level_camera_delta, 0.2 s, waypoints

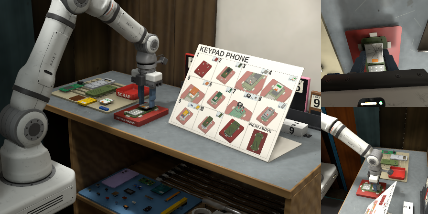R -47 619 1694, 0 100 0, 77 0 -64, 39. Camera 665, 0 35 94, 100 -1 0

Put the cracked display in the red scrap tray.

R492480523500500500494
